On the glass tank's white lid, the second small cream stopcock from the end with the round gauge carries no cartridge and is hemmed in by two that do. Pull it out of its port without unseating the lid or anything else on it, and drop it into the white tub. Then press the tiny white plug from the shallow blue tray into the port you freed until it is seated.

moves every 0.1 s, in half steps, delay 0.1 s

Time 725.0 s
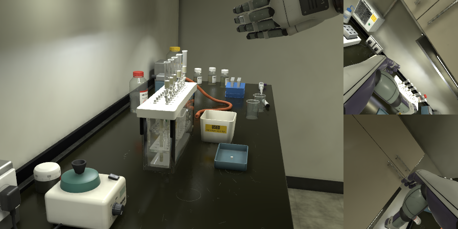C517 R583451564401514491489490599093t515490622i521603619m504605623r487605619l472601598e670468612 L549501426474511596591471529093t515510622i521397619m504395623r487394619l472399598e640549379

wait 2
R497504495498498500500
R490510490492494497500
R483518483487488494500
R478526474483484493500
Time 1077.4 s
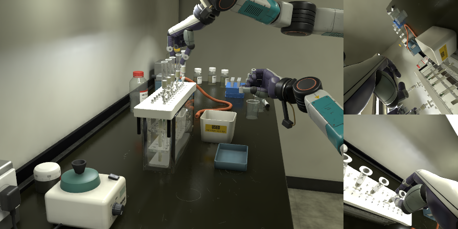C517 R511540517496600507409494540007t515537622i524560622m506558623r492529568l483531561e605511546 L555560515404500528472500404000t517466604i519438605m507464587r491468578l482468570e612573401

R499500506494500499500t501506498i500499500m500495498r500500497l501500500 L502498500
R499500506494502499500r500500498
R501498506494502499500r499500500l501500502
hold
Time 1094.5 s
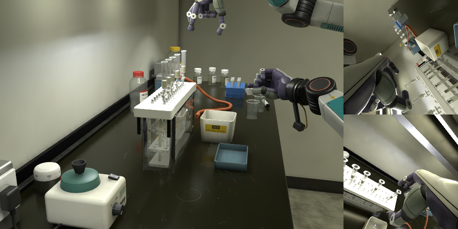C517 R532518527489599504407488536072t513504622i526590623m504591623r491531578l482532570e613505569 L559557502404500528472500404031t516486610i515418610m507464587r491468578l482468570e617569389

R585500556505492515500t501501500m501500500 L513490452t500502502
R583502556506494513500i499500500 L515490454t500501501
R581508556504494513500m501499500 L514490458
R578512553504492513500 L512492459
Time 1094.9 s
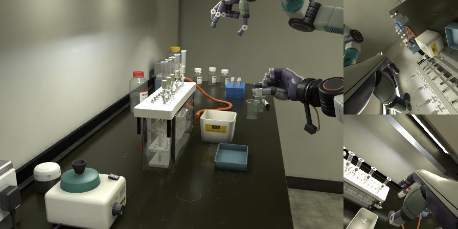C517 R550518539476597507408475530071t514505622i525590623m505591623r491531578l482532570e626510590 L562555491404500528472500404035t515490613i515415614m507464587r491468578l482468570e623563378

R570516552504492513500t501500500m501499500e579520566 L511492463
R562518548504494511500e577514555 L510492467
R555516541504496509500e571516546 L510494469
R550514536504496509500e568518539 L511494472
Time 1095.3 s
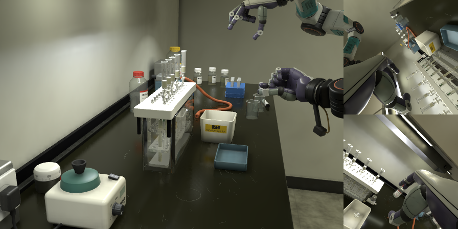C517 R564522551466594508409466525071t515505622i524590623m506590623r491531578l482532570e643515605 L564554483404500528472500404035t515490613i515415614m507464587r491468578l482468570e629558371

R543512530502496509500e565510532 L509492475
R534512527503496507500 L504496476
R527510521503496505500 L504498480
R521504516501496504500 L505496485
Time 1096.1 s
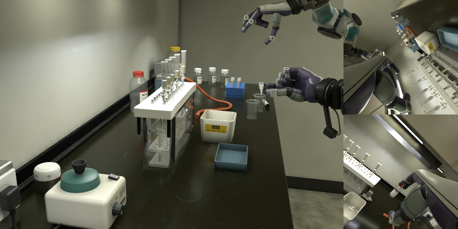C517 R575525559459591509412458520070t515505622i524590623m506590623r491531578l482532570e663518614 L567552476404500528472500404035t515490613i515415614m507464587r491468578l482468570e635552364

hold
hold
L500500500
hold
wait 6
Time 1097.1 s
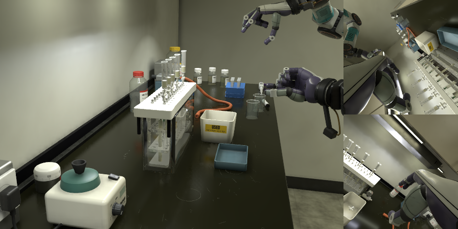C517 R575525559459591509411458520070t515505622i524590623m506590623r491531578l482532570e663518614 L567552476404500528472500404035t515490613i515415614m507464587r491468578l482468570e636552364

hold
hold
hold
hold
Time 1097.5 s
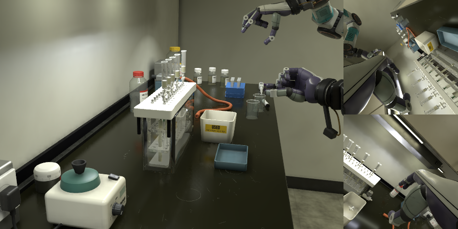C517 R575525559459591509411458520070t515505622i524590623m506590623r491531578l482532570e663518614 L567552476404500527473500404035t515490613i515415614m507464587r491468578l482468570e636552364

R500500500
R500500502
done
